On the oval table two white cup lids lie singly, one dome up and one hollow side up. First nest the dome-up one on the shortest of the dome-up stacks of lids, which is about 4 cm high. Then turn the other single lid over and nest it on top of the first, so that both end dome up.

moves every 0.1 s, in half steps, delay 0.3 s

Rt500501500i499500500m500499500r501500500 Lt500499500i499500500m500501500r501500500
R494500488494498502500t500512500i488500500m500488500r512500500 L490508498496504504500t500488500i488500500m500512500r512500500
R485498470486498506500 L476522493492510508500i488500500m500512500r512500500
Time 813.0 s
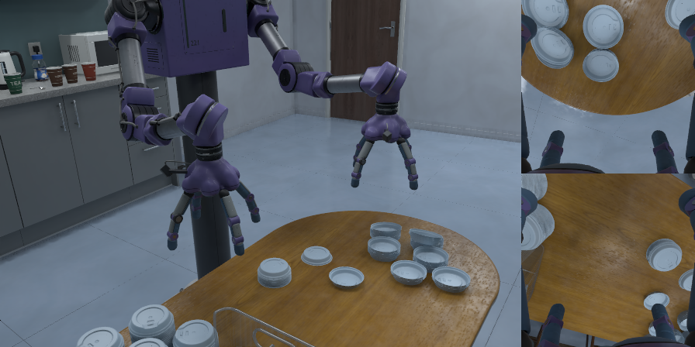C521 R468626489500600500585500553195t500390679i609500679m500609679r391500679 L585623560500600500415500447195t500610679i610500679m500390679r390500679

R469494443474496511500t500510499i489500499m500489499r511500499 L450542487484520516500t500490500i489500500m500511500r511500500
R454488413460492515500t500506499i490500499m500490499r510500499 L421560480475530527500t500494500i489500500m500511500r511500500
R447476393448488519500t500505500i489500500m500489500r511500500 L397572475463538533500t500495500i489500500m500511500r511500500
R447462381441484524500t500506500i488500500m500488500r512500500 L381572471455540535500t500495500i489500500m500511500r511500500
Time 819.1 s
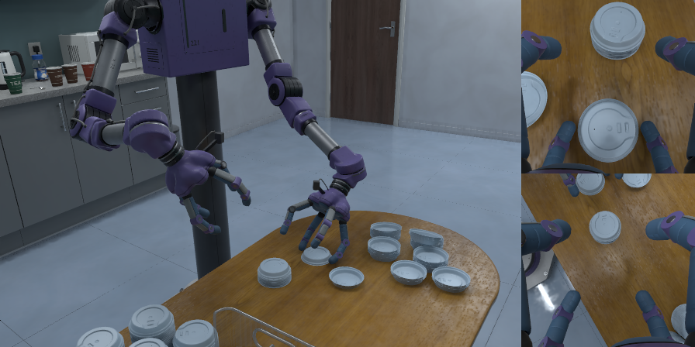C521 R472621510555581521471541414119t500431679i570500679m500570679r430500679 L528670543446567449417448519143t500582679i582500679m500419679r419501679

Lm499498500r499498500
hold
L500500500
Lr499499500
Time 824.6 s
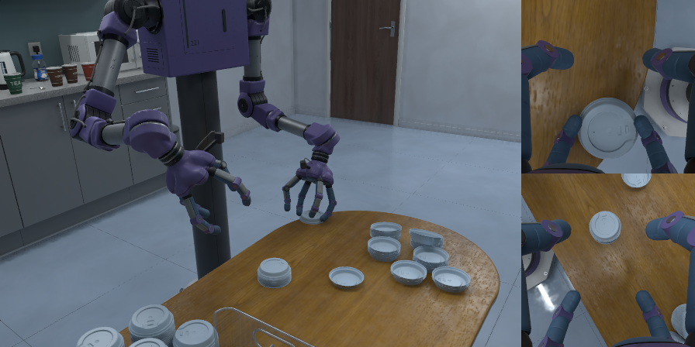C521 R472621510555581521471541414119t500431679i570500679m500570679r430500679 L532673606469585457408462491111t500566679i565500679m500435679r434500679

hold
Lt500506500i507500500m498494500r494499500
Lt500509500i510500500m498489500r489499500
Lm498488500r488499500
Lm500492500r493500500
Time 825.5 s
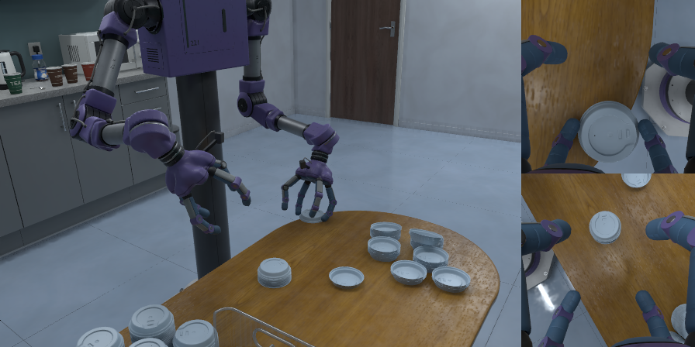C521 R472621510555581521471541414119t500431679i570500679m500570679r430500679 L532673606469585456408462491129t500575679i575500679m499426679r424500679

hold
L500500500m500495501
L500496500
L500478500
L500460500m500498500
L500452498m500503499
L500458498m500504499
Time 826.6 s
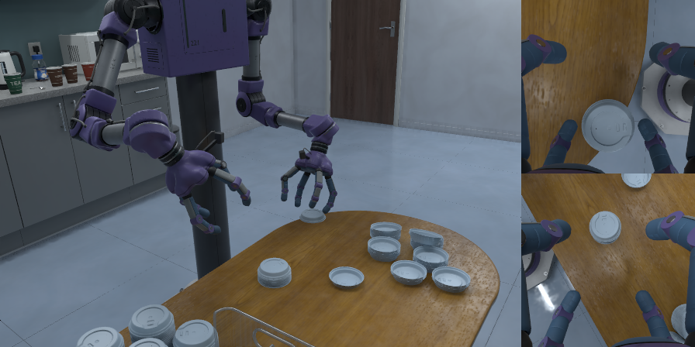C521 R472621510555581521471542414119t500431679i570500679m500570679r430500679 L532663606470585456408462491131t500575679i575500679m500424679r425500679

Lt500508500i495500500m500494500r506500500
Li498500501r502500501
Lt500507500i498500501m500494500r502500501
Lt500505500i498500501m500494500r502500501
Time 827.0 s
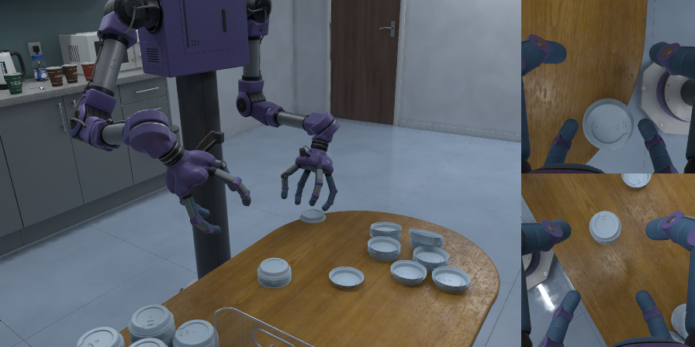C521 R472621510555581521471541414119t500431679i570500679m500570679r430500679 L532662606469585456408462491132t500576679i574500679m500424679r426500679

Lt500504500i498500501m500494499r502500501
Lt500504500i498500501m500494499r502500501
Lt500503500i498500501m500495500r502500501
Lt500503500i498500501r502500501
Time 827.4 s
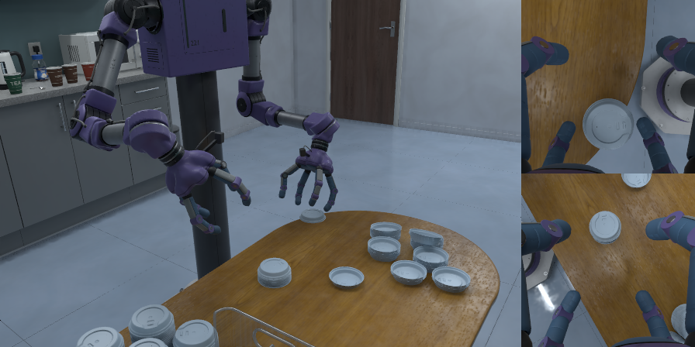C521 R472621510555581521471541414119t500431679i570500679m500570679r430500679 L532663606469585456408462491149t500585679i571500680m500416679r429500680

Li498500501r502500501
Lt500502500i498500501m500498500r502500501
Lt500502500i498500501m500498500r502500501
Li498500501m500498500r502500501
L498498500t500502500i498500501m500498500r503500501
L494494510i498500501m500498500r504500500
L491486522t500502500i498500501m500498500r504500500
L483474542i497500501m500498500r504500500
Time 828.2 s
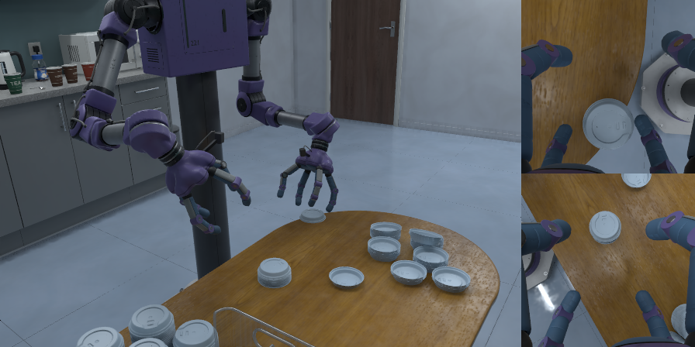C521 R472621510555581521471541414119t500431679i570500679m500570679r430500679 L532662606469585456408462491161t500590679i568500682m500410679r433500682

L476462559i497500500m500498500r504500500
L470456569500500500500t500502500i496500500r504500500
L472460571500498500500i496500500m500498500r504500500
L488478560500488498500
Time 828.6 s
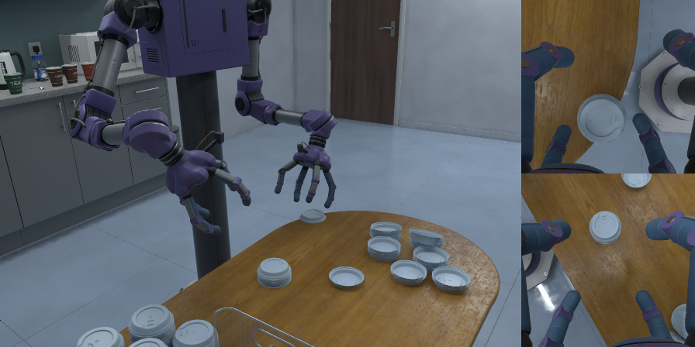C521 R472621510555581521471542414119t500431679i570500679m500570679r430500679 L529658613470585456408462491165t500592679i565500683m500408679r437500682

L507504546500476496500t500501500i497500500m500498500r503500500
L529534529498466492500t500501500i497500500r503500500
L545554519496460486500i497500500m500498500r503500500
L560564518493454478500t500501500i497500500r503500500
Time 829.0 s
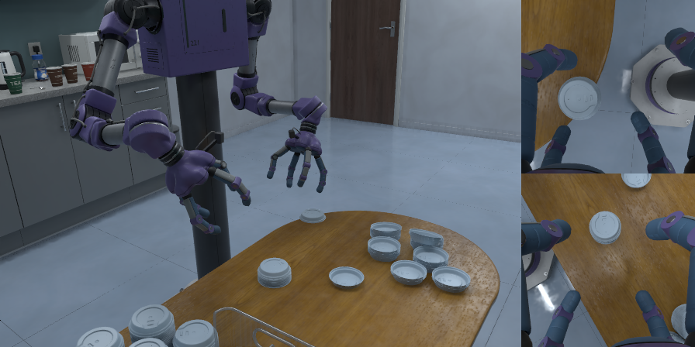C521 R472620510555581521471542414119t500431679i570500679m500570679r430500679 L525652626474585454408464485168t500594679i561500683m500406679r441500682

L571566522491452472500t500501500i497500500r503500500
L571562528489456468500i497500500m500498500r503500500
L569552534487462462500t500501500i497500500r504500500
L559536538485468458500t500501500i497500500
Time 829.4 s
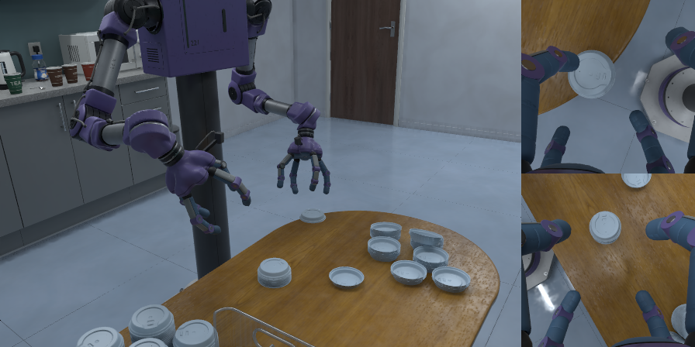C521 R472621510555581521471542414119t500431679i570500679m500570679r430500679 L537663631499585447413473458171t500595679i558500683m500404679r444500682

L549524541483474456500t500501500i497500500m500498500r504500500
L533510537481484460500t500501500i497500500r504500500
L515500530481492464500t500501500i497500500r504500500
L505494526483496466500t500501500i497500500m500499500r504500500
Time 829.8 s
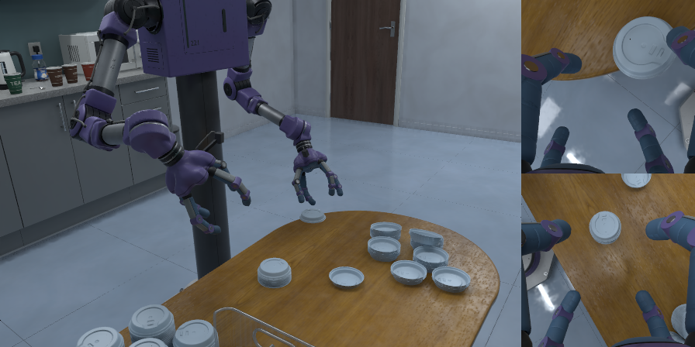C521 R472621510555581521471542414119t500431679i570500679m500570679r430500679 L552672638534575443422489439174t500596679i555500683m500402679r448500682

L487490524479502467500t500501500i496500500r504500500
L467484521473510467500t500501500r504500499
L444478519471516471500t500501500i496500500r504500499
L428476514471522477500t500501500i496500500r504500499
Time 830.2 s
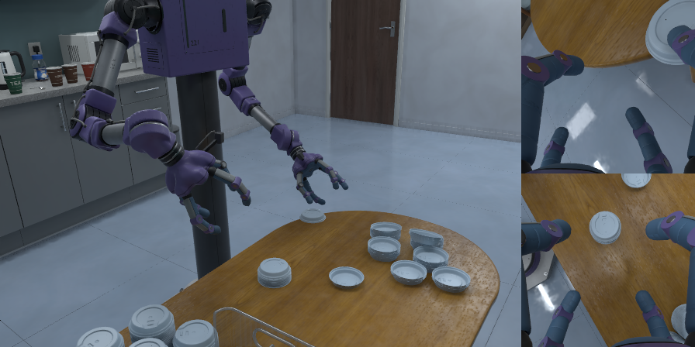C521 R472621510555581521471542414119t500431679i570500679m500570679r430500679 L556671644553556436423500436177t500597679i551500683m500401679r453500682

L418478512472524483500t500501500i496500500
L416480510474526489500t500501500i496500499r503500500
L422490506478524493500t500501500i496500499r503500500
L440508500482520496500t500501500i496500499r503500500
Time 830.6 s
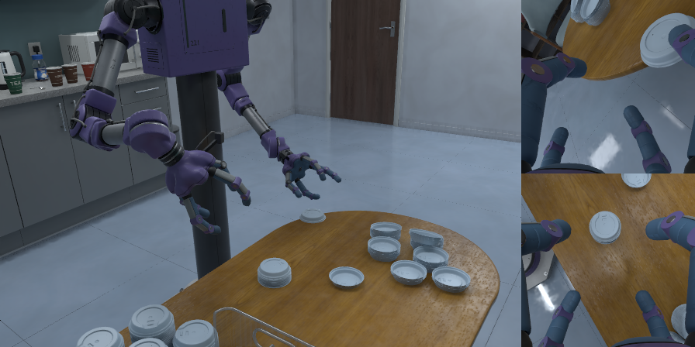C521 R472621510555581521471542414119t500431679i570500679m500570679r430500679 L543666647553531421416503446178t500598679i547500683m500400679r457500681

L464526487486516498500t500501500i497500500r504500499
L489546472t500501500i497500500r504500499
L507560466t500501500i497500500r504500499
L515562464t500501500i496500499r503500499
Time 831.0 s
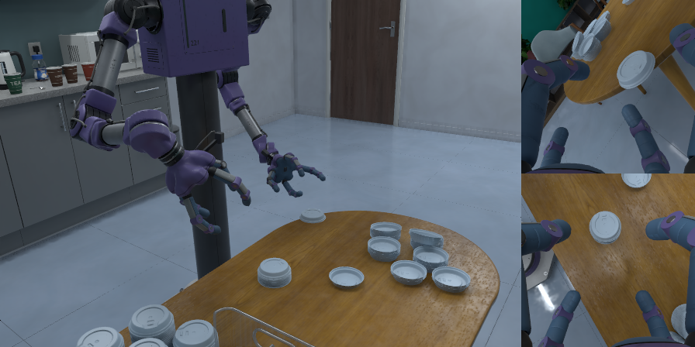C521 R472621510555581521471541414119t500431679i570500679m500570679r430500679 L528664648541516410409500458179t500599679i542500682m500400679r461500681

L515554470t500501500i496500499r503500499
L509538478t500501500i496500499r503500500
L506524486t500501500i496500500r503500500
Lt500502500r503500500
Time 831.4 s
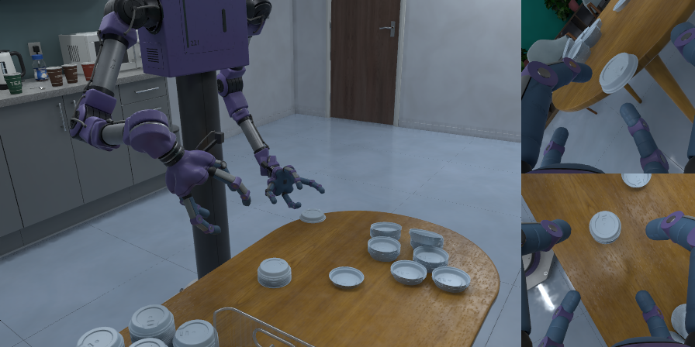C521 R472621510555581521471541414119t500431679i570500679m500570679r430500679 L529676640539513409408499461181t500601679i539500682m500400679r465500680

Li496500499r504500499
Lt500502500i495500499r504500499
Lt500502500r504500499
L502502494t500503500i494500499
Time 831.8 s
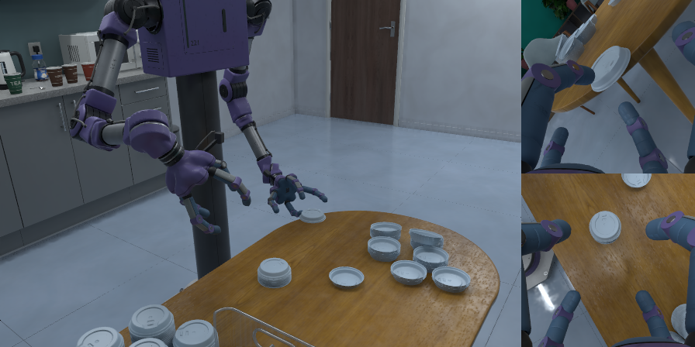C521 R472621510555581521471541414119t500431679i570500679m500570679r430500679 L530681638539514409408499461183t500603679i535500682m500400679r468500680

L507504480t500502500i494500499
L515504466i495500498
L517502462i497500499
L515500464
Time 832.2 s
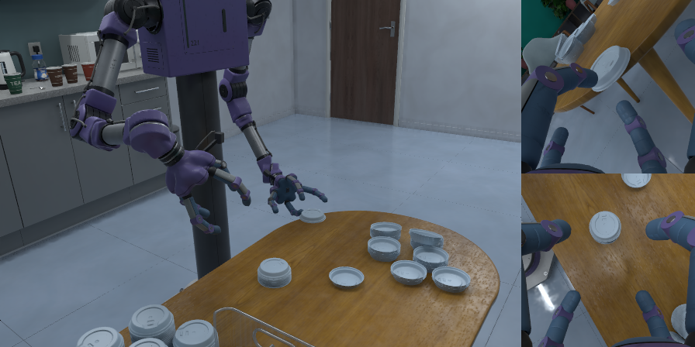C521 R472621510555581521471541414119t500431679i570500679m500570679r430500679 L531681637539514409408499461186t500606679i529500680m500400679r472500679

L513500468
L511498476
L506498484
L504494492
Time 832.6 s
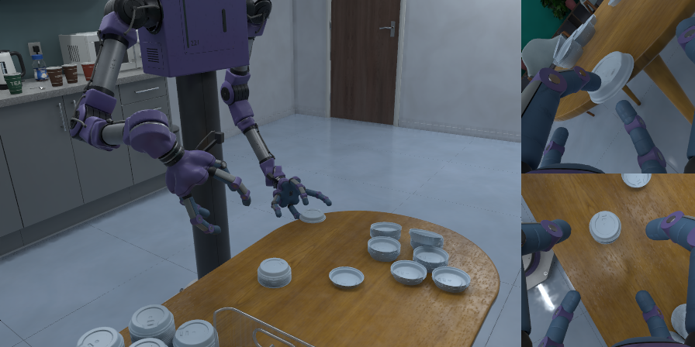C521 R472621510555581521471541414119t500431679i570500679m500570679r430500679 L534681629539514409408499461186t500606679i525500679m500400679r472500679

L502492496
L500494500
L500496500
hold
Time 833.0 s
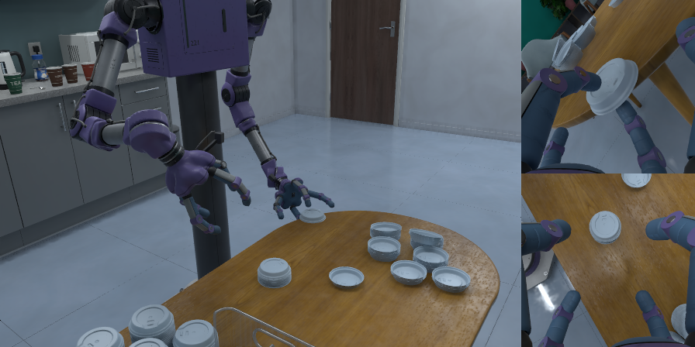C521 R472621510555581521471541414119t500431679i570500679m500570679r430500679 L535680626539514409408499461186t500606679i525500679m500400679r472500679

hold
Li497500500r503500500
hold
Li497500500r503500500
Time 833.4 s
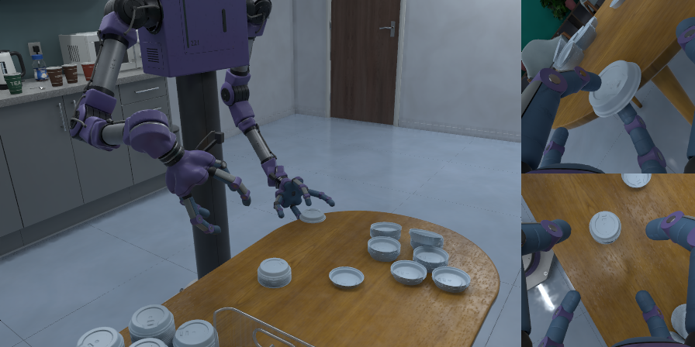C521 R472621510555581521471541414119t500431679i570500679m500570679r430500679 L535680626539514409408499461186t500606679i525500679m500400679r472500679

Li497500500r503500500
Li497500500r503500500
Li497500500r503500500
Li497500500r503500500
Li497500500r503500500
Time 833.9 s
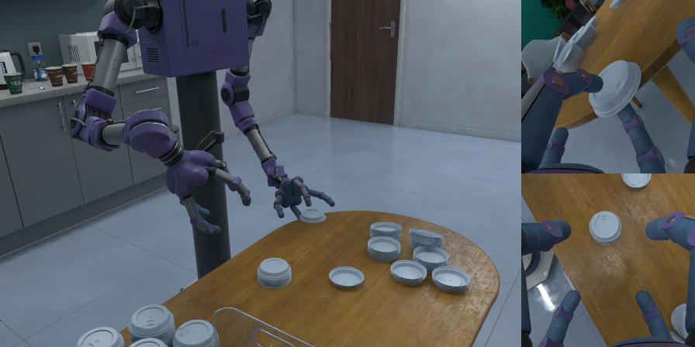C521 R472621510555581521471541414119t500431679i570500679m500570679r430500679 L535680626539514409408499461186t500606679i521500679m500400679r476500679

Li497500500r503500500
Li497500500r503500500
Li497500500r503500500
Li497500500r503500500
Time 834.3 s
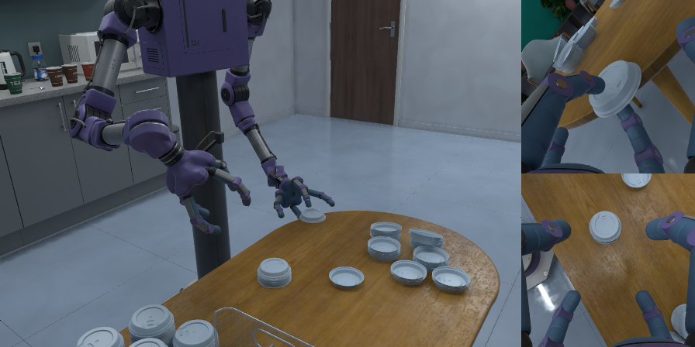C521 R472621510555581521471541414119t500431679i570500679m500570679r430500679 L535680626539514409408499461186t500606679i518500679m500400679r479500679

Li496500499r503500500
Li495500498r503500500
Li495500498r503500500
Li495500498r504500499
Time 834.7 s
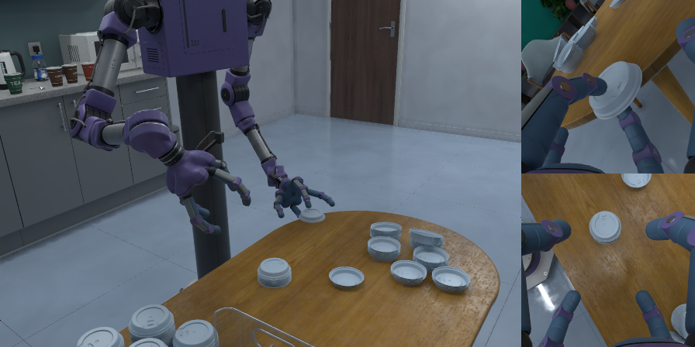C521 R472621510555581521471541414119t500431679i570500679m500570679r430500679 L535680626539514409408499461186t500606679i515500680m500400679r482500679

Li495500498r504500499
Li496500498r505500498
Rt500503500i496500500m500496500r504500500 Li495500497r505500498
Rt500505500i495500500m500495500r505500500 Li494500497r505500498
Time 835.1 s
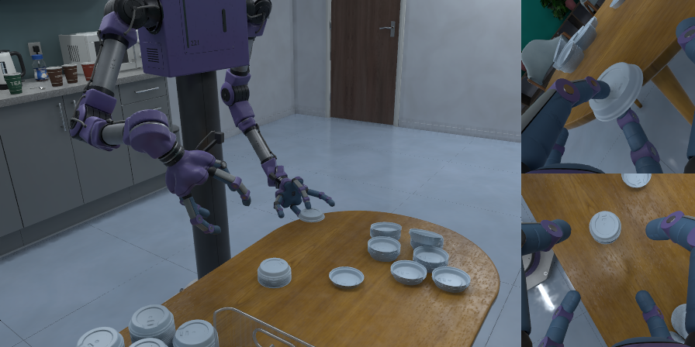C521 R472621510555581521471541414119t500431679i570500679m500570679r430500679 L535680626539514409408499461186t500606679i509500677m500400679r486500679

Rt500505500i495500500m500495500r505500500 Lr505500498
Rt500501500i499500500m500499500r501500500 Lr506500497
Rt500504499i494500499m500494499r506500499 Li494500497r507500497
Rt500501500i499500500m500499500r501500500 Li493500496r507499496
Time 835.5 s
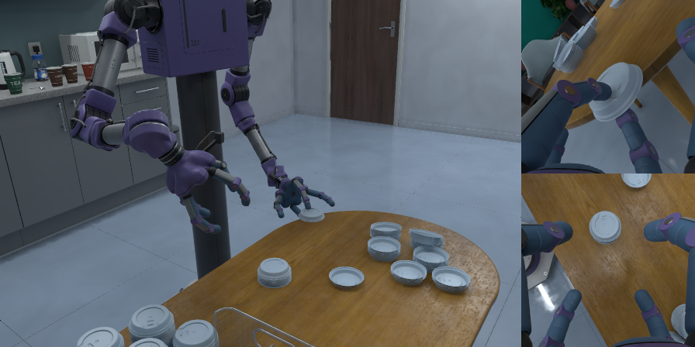C521 R472621510555581521471541414110t500435679i565500679m500565679r435500679 L535680626539514409408499461186t500606679i508500677m500400679r487500679

Rt500504500i494500500m500494500r506500500
Rt500500501i500500501m500500501r500500501
hold
Rt500499500 L500494500
Ri501500500m500501500r499500500 L500482500
R512506494502506504500 L500466500
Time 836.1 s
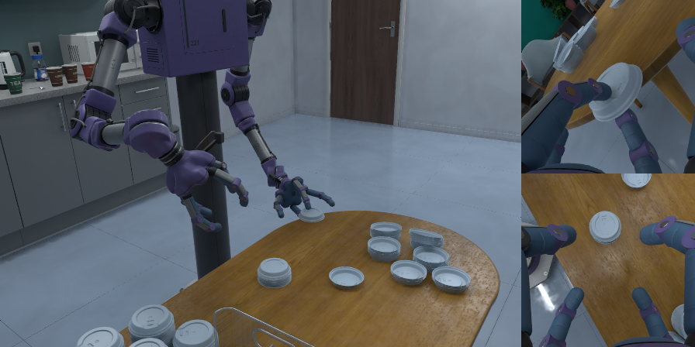C521 R472621510555581521471541414104t500438679i562500679m500562679r438500679 L535680626539514409408499461186t500606679i508500677m500400679r488500679

R526512487506512508500 L500454498
R546518481508520512500 L503440480498506498500
R561524478510526516500 L505430460498510498500
R588524484515532522500 L510434432498516500500
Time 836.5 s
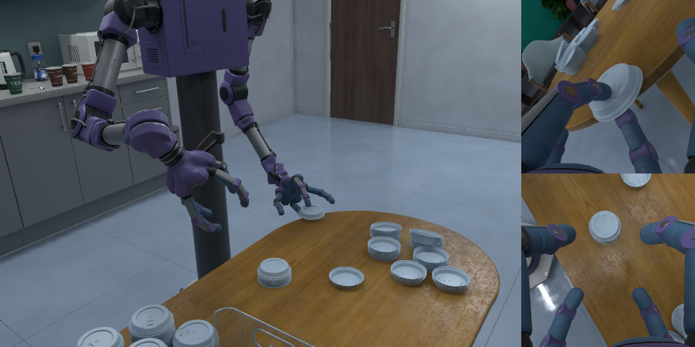C521 R473622509554582520468542415106t500437679i563500679m500563679r437500679 L535674626539514409408499461186t500606679i508500677m500400679r488500679

R608522491517536528500 L514444408498524500500
R620510503515534530500 L517454400498526500500
R622498517513530532500 L516460404498526500500
R619484531509526532500 L515460400500526500500
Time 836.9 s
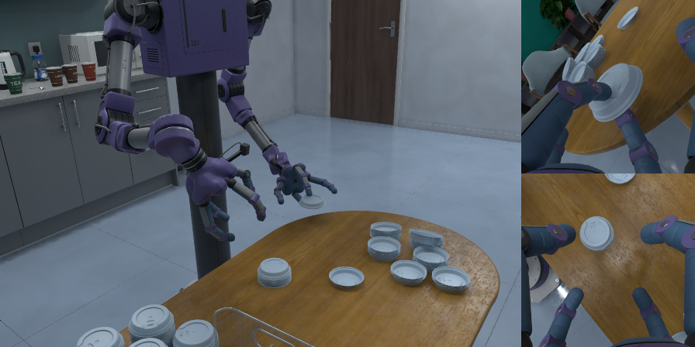C521 R488627505547586519447545428106t500437679i563500679m500563679r437500679 L537661615531513406405500469186t500606679i508500677m500400679r488500679

R617474539505522530500 L517458390500528500500
R603466541501518526500 L519456383500530500500
R591462542497514524500 L519456383500530500500
R585456548495512524500 L519456383500530502500
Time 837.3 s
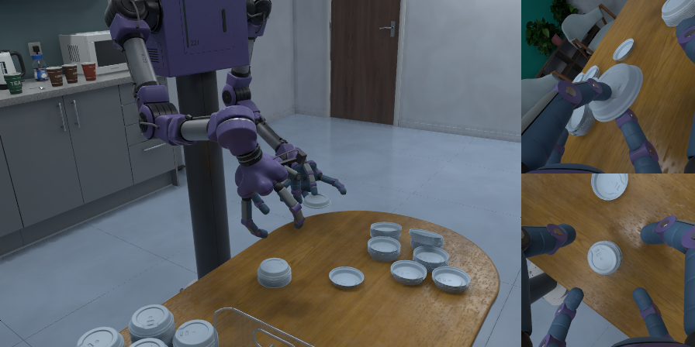C521 R513626510530593520424536446106t500437679i563500679m500563679r437500679 L539651593513512402401500487186t500606679i508500677m500400679r488500679

R585448554493512524500 L517456382500530502500
R575460550491510522500 L517456382500530500500
R557486543492508518500 L517456384500530500500
R535516529494504510500 L515460396500528500500
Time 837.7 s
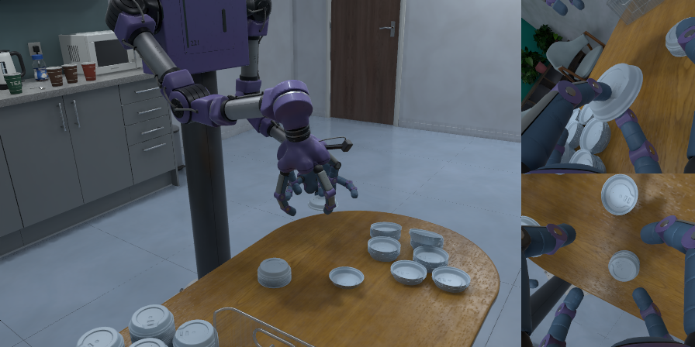C521 R532618519514598515413520455106t500437679i563500679m500563679r437500679 L543642568493511401400500507186t500606679i508500677m500400679r488500679

R518536516 L514464410500524500500
R506542508500500500500 L510474432500518500500
R502536504 L509480452500512500500
R500520502 L503490474
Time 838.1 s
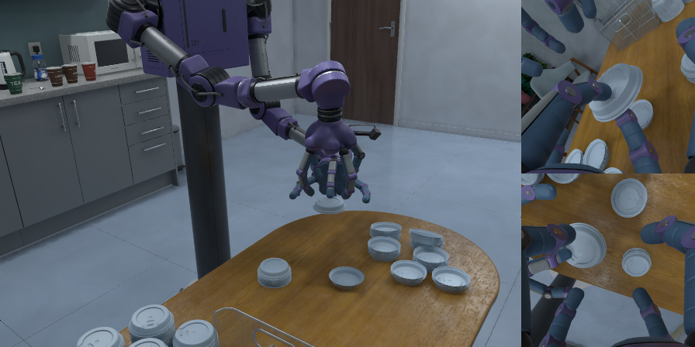C521 R543617527504599510409507458106t500437679i563500679m500563679r437500679 L545633545473510404404500527186t500606679i508500677m500400679r488500679

hold
L500500498
hold
R500502500
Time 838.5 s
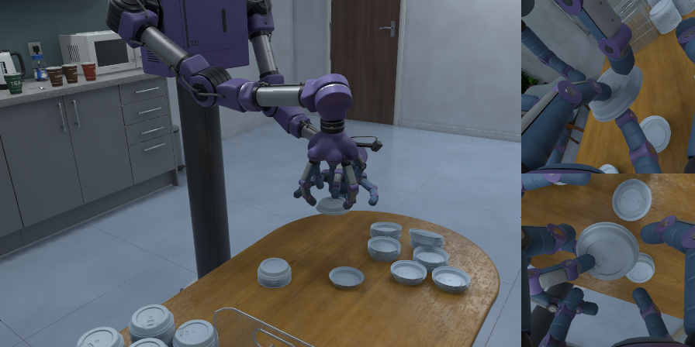C521 R543623528504599510409508458106t500437679i563500679m500563679r437500679 L546630536466510407406500534186t500606679i508500677m500400679r488500679

R500512502
R500524504
R500538504
R502548504
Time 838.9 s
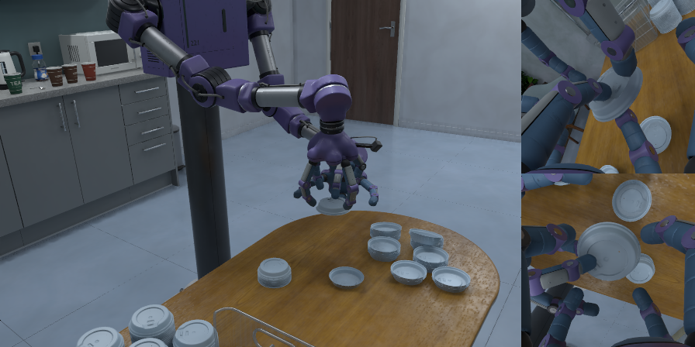C521 R543624528504599510409508458106t500437679i563500679m500563679r437500679 L546630536466510406406500534186t500606679i508500677m500400679r488500679

R502548506
R502542506
R502532504
R500522502
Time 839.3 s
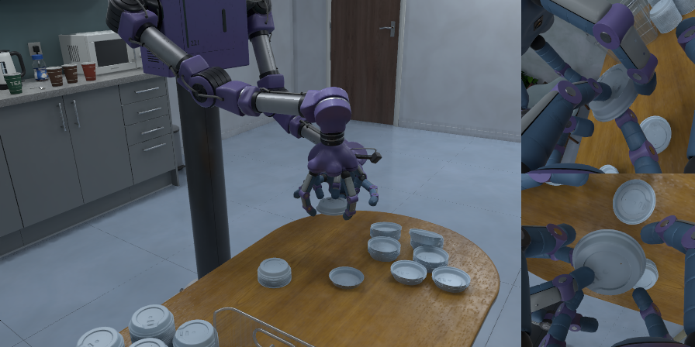C521 R543633529504599510409508458106t500437679i563500679m500563679r437500679 L546630536466510406406500534186t500606679i508500677m500400679r488500679

R500512500
hold
hold
hold
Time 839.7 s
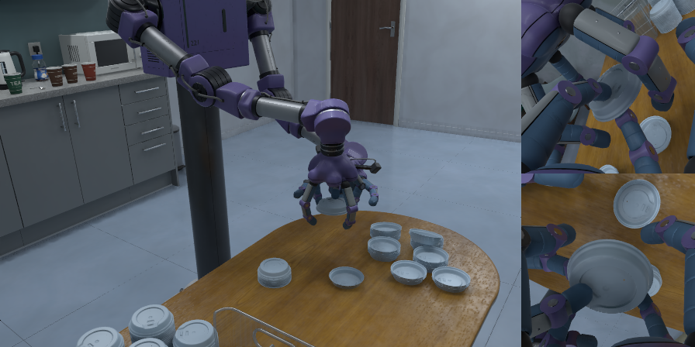C521 R544638530504599510409508458106t500437679i563500679m500563679r437500679 L546630536466510406406500534186t500606679i508500677m500400679r488500679

Rt500503500i496500500m500496500r504500500
Rt500512500i488500500m500488500r512500500
Ri488500500m500488500r512500500
Rt500512500i487500500m500488500r513500500
Rt500502500i495500499m500495499r505500499
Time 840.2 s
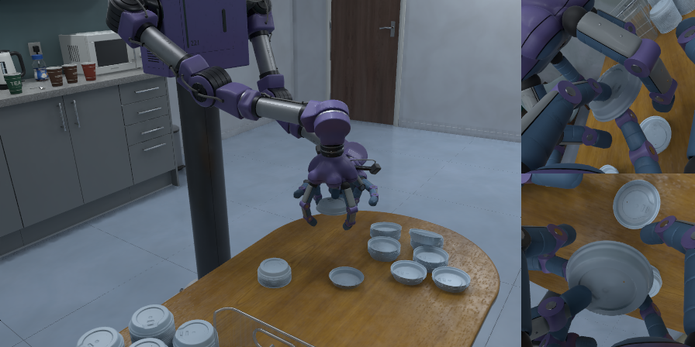C521 R544638530504599510409508458098t500441679i559500679m500559679r441500679 L546630536466510406406500534186t500606679i508500677m500400679r488500679

Rt500502500i497500500m500497500r503500500
Rt500502500i496500499m500496499r504500499
Rt500502500i498500500m500498500r502500500
Rt500502499i496500499m500496499r504500499
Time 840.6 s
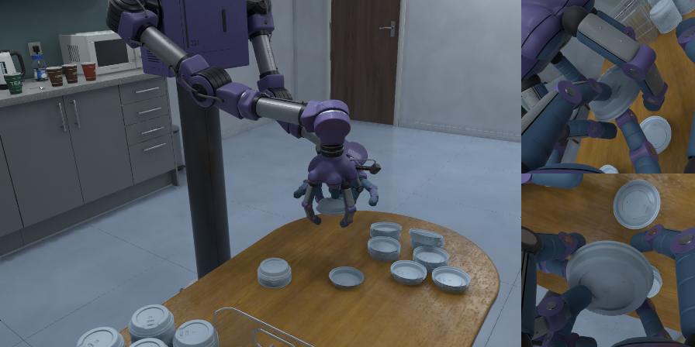C521 R544638530504599510409508458079t500450679i548500679m500549679r452500679 L546630536466510406406500534186t500606679i508500677m500400679r488500679

Rt500501500i500500501m500500501r500500501
Ri501500500r499500500
Rm500501500 Li503500500r497500500
Rt500501500
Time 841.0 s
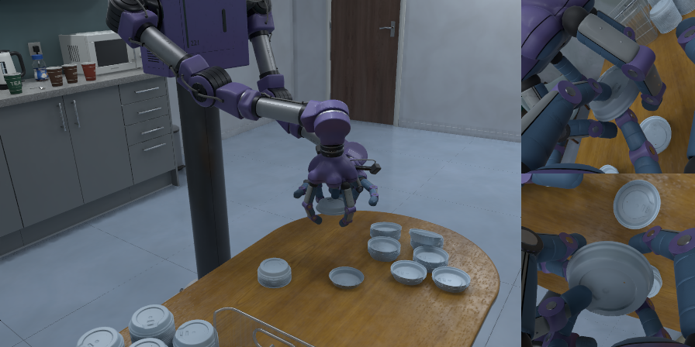C521 R544638530504599510409508458073t500452678i545500678m500546678r455500678 L546630536466510406406500534186t500606679i508500677m500400679r488500679

Lr497500500
Li503500500r497500500
Li503500500r497500500
Li503500500r497500500
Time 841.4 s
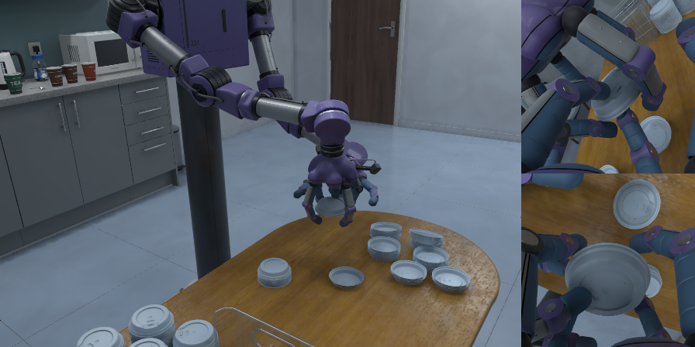C521 R544638530504599510409508458074t500453679i547500679m500546679r453500679 L546630536466510406406500534186t500606679i510500677m500400679r485500679

Li503500500r497500500
Li504500501r497500500
Li505500502r497500500
Li506500502r497500500
